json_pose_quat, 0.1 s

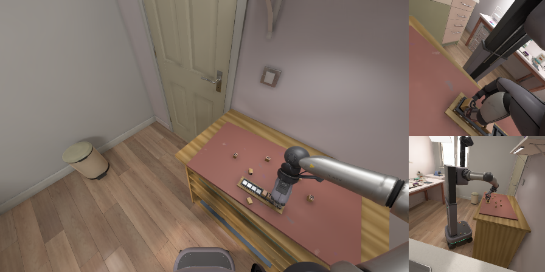R 308 -288 916, 2 -22 -98, -78 60 -15, 9, tips 12 23 105, 13 53 106, 6 37 59, -8 34 53. Base. Head 0 48. Camera 130 -2 1488, 67 0 -74, 0 -100 0
{"arm": {"position": [0.308, -0.288, 0.916], "rotation": [0.038, 0.433, -0.894, 0.103], "gripper": 0.009, "thumb": [0.012, 0.023, 0.105], "index": [0.013, 0.053, 0.106], "middle": [0.006, 0.037, 0.059], "ring": [-0.008, 0.034, 0.053]}, "base": [0.000, 0.000, 0.000], "head": [0.000, 0.837]}

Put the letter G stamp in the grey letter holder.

{"arm": {"position": [0.307, -0.289, 0.915], "rotation": [0.012, 0.436, -0.895, 0.091], "gripper": 0.007, "thumb": [0.012, 0.024, 0.105], "index": [0.013, 0.052, 0.105], "middle": [0.006, 0.037, 0.060], "ring": [-0.008, 0.034, 0.054]}}
